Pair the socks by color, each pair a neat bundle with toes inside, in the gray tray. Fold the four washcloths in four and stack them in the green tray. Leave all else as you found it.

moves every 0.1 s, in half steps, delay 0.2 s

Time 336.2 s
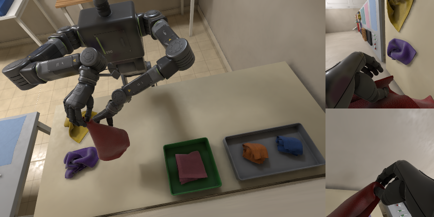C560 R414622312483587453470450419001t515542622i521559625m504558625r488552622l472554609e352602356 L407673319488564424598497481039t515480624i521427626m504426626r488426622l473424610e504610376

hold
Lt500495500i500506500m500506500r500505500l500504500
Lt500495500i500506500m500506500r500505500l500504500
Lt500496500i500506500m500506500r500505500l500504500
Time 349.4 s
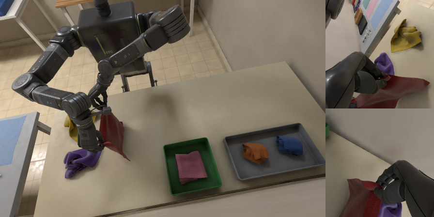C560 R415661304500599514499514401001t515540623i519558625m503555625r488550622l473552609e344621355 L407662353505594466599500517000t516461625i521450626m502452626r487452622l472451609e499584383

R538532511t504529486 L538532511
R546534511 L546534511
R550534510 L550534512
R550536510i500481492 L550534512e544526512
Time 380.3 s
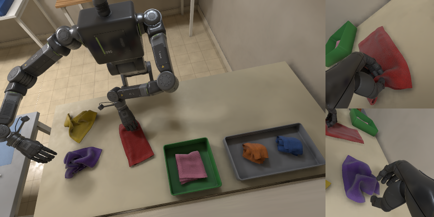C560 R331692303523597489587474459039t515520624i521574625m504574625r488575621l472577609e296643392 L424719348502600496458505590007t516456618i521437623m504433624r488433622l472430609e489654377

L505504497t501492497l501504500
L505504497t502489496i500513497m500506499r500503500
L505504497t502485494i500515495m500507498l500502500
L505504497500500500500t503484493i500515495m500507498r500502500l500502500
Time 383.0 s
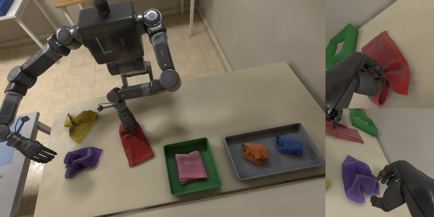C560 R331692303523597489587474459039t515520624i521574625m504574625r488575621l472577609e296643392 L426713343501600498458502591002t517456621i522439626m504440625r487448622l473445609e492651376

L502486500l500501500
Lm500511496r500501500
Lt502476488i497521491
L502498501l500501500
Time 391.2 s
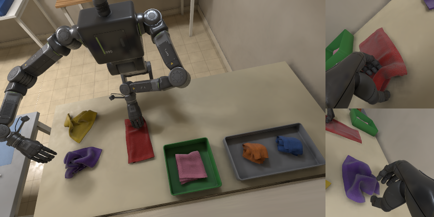C560 R331692303523597489587474459039t515520624i521574625m504574625r488575621l472577609e296643392 L433719355502600491480509597054t514488625i521419625m504419625r487418621l472416610e504652381

L502504500t501493499m500501500r500506500l500507500
L503504497t501485498i500508499m500504499
L503504495498500499500t502475495i500513498m500507499r500504500l500505499
L503502495t503470492i499518497m500510499r500504500l500504500
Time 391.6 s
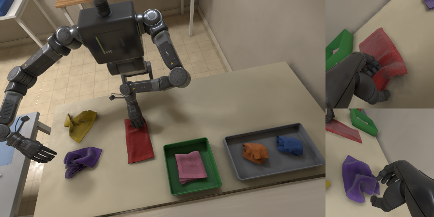C560 R331692303523597489587474459039t515520624i521574625m504574625r488575621l472577609e296643392 L433719355502600492480509598049t515484624i521421625m504420625r487422621l472420610e504652381

L501502498t502477493i499515497m500510499r500506500l500505500
L501502498t501486496i500512498m501510499r500508500l500507500
L503504497t500495499i500508499r500508500l500508500
L503504497498500500500t500498500i500507499m500505500r500507500l500507500
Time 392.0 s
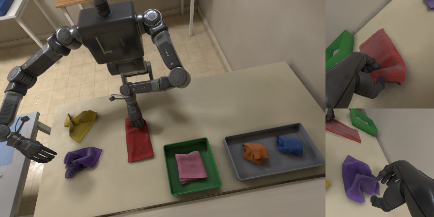C560 R331692303523597489587474459039t515520624i521574625m504574625r488575621l472577609e296643392 L433720354503600490480510597009t517457619i520435623m504431623r487429621l472427609e503652381

L503504495t499501501i500505499r500505500l500505500
L503504495t499499500i500505499m500503500r500504500l500503500
L503502495t500496499i500506499m500503500l500502500
L503504495500500500500t500491498i500507499m500504500r500502500l500502500
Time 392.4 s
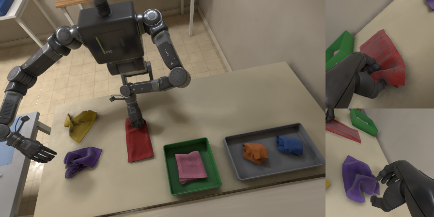C560 R331692303523597489587474459039t515520624i521574625m504574625r488575621l472577609e296643392 L434720353503599489480511597009t517460621i521437624m504436624r487437622l472435609e504652381

L505504495t501482492i500512496m500506498r500502500
L505504495t502480491i499513495m500507498r500502500l500502500
L505504495500500500500t502480491i499514495r500502500l500502500
L503504495m500507498
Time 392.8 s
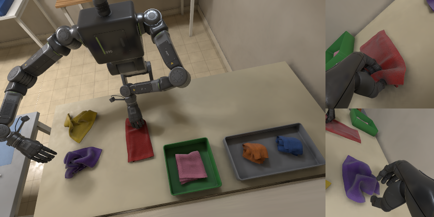C560 R331692303523597489587474459039t515520624i521574625m504574625r488575621l472577609e296643392 L434720352503599489480511597006t517459621i521439624m504438624r487440622l472437609e504652381

L503504495t502480491i500515495r500502500l500502500
L505504495500500500500t502480491i500516495m501507498
L505504495t502479491m501508498r500502500l500502500
L505504495t502478490i499517494
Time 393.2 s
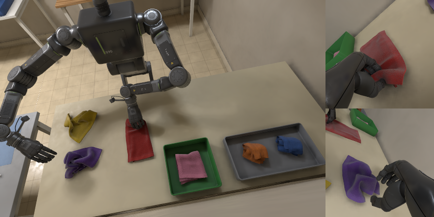C560 R331692303523597489587474459039t515520624i521574625m504574625r488575621l472577609e296643392 L434719351503599488480512597005t517459621i521438625m504439624r487442622l472440609e504652381

L503504497500500500500m500508497r500502500l500502500
Lt502477489m500508497
Li500518494
Lm501508497r500501500
Lm501509497r500502500
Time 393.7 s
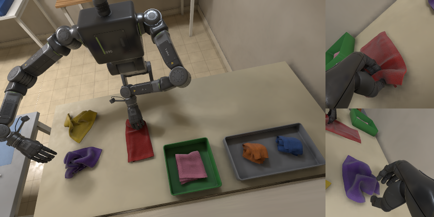C560 R331692303523597489587474459039t515520624i521574625m504574625r488575621l472577609e296643392 L434719349503599488480513597005t517459622i520439625m504440625r487444622l472442609e504652381

Lt502476489i500518493l500501500
hold
Li499519493m500509496l500501500
Lt502475488r500502499
L502502500l500501500
L503494497504500499500
L505484495506500500500m500510496
L504474493507500502500
L504468491507500502500
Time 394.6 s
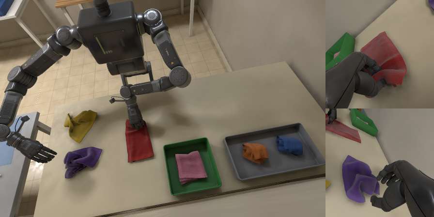C560 R331692303523597489587474459039t515520624i521574625m504574625r488575621l472577609e296643392 L434719349503599488480512597004t517459622i520439626m504440625r487446622l472444609e504651381

L502466491509500502500t502474487i500520492l500501500
L502470493
L501474496506500500500r501501500
L501482498t501474487
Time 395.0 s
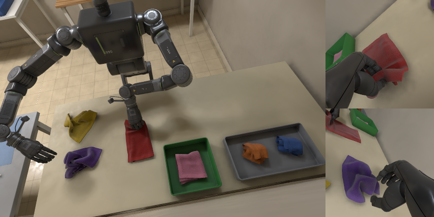C560 R331692303523597489587474459039t515520624i521574625m504574625r488575621l472577609e296643392 L435714347502600494480506598004t517459622i521440626m503441625r487446621l472445609e506648380

L502490500e499488496
Lr500501500
Lm501509496
hold
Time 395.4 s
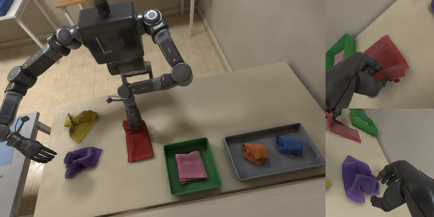C560 R331692303523597489587474459039t515520624i521574625m504574625r488575621l472577609e296643392 L435710346501600497480504598004t519459623i524440626m503441625r488447621l472445609e507645380

hold
hold
L502488493505502503500
L504476484509502504500
L508464473513500503500
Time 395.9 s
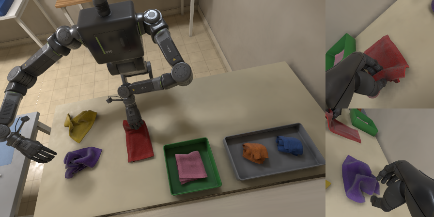C560 R331692303523597489587474459039t515520624i521574625m504574625r488575621l472577609e296643392 L435710347501600497480503598004t519459623i524440626m504442625r488447622l472445609e507645379

L509462471517500504500
L510462467519500503500m501509496
L510466467519500503500
L510476465518500506500t500473487
